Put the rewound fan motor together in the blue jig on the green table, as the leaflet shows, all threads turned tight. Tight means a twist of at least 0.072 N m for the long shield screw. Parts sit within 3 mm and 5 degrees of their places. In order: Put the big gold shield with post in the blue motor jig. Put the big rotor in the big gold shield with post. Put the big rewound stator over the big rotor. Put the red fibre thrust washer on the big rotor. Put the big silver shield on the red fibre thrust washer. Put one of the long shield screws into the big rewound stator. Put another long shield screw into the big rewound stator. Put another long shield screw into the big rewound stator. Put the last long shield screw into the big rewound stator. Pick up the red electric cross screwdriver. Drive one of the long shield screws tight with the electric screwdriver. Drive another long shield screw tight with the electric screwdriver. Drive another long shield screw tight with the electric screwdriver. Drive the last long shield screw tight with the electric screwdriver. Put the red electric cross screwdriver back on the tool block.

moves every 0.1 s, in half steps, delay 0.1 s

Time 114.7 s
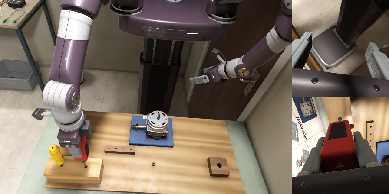C547 R457646329501600500500500600046e470547382 L569655427451570551571499570094e603546384

R503412505
R512416511
R527424520
R550446536
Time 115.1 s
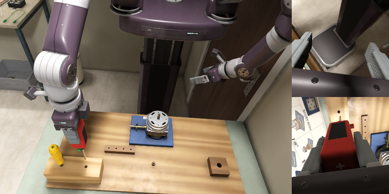C547 R458630330501600500500500600046e471534387 L569655427451570551571499570094e603546384

R570470551
R580494559
R582508562
R582514562
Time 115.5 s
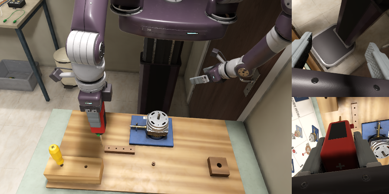C547 R472624340500600499500501600046e479523394 L569655427451570551571499570094e603546384

R582514562500500500500
R582514562
R582514562
R584514561
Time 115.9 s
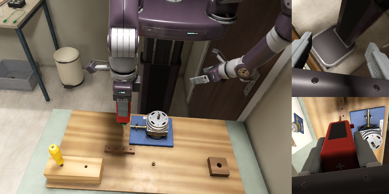C547 R492628355500600499500501600046e488518401 L569655427451570551571499570094e602546384

R582514562
R576514559
R567516551
R543522533
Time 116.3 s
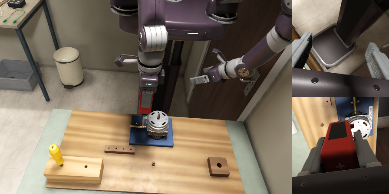C547 R509632367499600499500501600046e498517406 L569655427451570551571499570094e602546384

R520526518500500500500
R506518505
R501504502
hold
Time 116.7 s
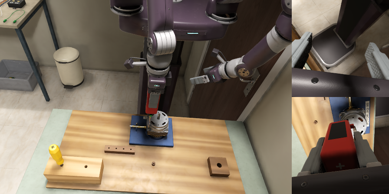C547 R513636370499600499500501600046e502520406 L569655427451570551571499570094e602546384

hold
hold
hold
hold
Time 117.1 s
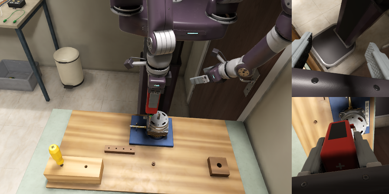C547 R513636370499600499500501600046e502520406 L569655427451570551571499570094e603546384

R500502503
R498506504
R498506504
R500506503499500498500
R500506503
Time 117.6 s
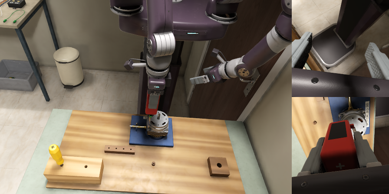C547 R513638370499600499500501600046e502521405 L569655427451570551571499570094e603546384

R500506503
R498508501500500500500
hold
R498508504
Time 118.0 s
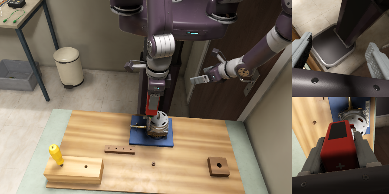C547 R513639370500600499500501600046e502521404 L569655427451571551571499570094e603546384

hold
hold
hold
hold
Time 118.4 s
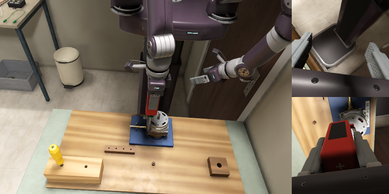C547 R513639370500600499500501600046e502522404 L569655427451570551571499570094e602546384

hold
hold
hold
hold
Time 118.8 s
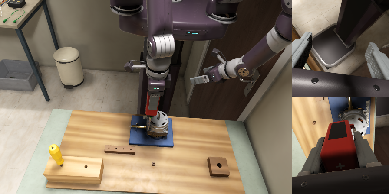C547 R513639370500600499500501600046e502522404 L569655427451570551571499570094e602546384

hold
hold
hold
hold
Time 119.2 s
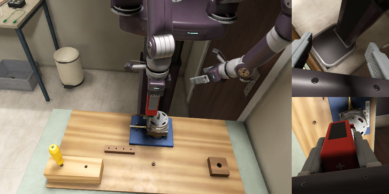C547 R513639370500600499500501600046e502522404 L569655427451570551571499570094e602546384

hold
R498508504
hold
hold
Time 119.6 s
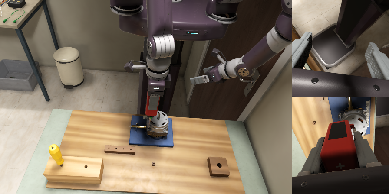C547 R513639370500600499500501600046e502522404 L569655427451570551571499570094e602546384

R497506502
hold
hold
R500506503
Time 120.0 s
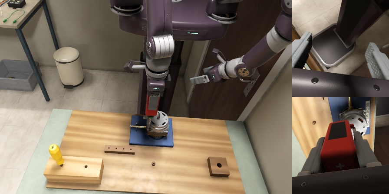C547 R513639370500600500500500600046e502522404 L569655427451570551571499570094e602546384

hold
R498506504
hold
hold
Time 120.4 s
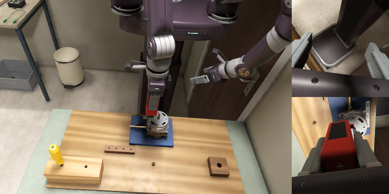C547 R513640370500600499500501600046e502522404 L569655427451570551571499570094e602546384

R498508504
hold
hold
hold
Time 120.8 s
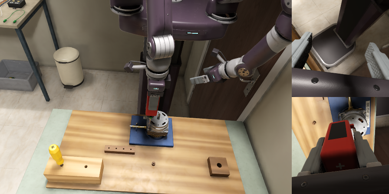C547 R513640370500600499500501600046e502522404 L569655427451570551571499570094e602546384

R497506502
hold
R500506503
R500506503
